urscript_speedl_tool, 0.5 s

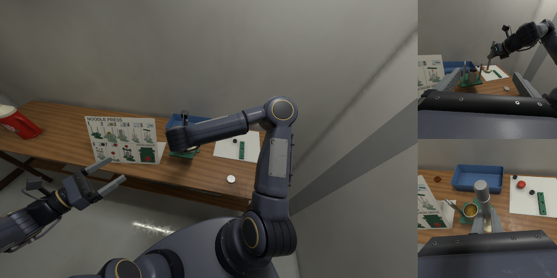R -94 479 455, 1 69 73, 100 0 0, 13. L -320 416 238, 65 7 75, 75 -12 -65, 110. Base. Camera 788, 0 74 67, 100 0 0

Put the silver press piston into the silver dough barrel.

speedl(in_tool([0.024, -0.062, 0.012, 0.07, -0.01, -0.06]), a=5) # right
rq_move(255) # right
speedl(in_tool([0.000, 0.000, 0.000, 0.00, 0.00, 0.00]), a=5) # left
rq_move(0) # left
set_base([0.000, 0.000, 0.000])
